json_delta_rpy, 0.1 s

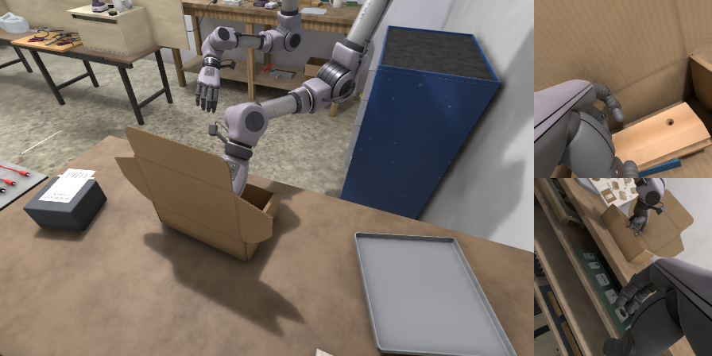R 400 -166 61, 29 15 -94, 39 88 26, 41, tips 15 19 125, 23 75 126, 5 75 125, -13 75 122, -34 75 109. L 586 289 57, 15 -7 -99, -77 -64 -7, 31, tips 16 -14 109, 24 -78 110, 5 -43 74, -11 -40 66, -27 -38 59. Base. Camera 715 713 561, -39 -61 -69, -85 53 1

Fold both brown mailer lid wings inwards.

{"right": {"grip": 0.42}, "left": {"position": {"x": -1.4, "y": -0.9, "z": 16.7}}}
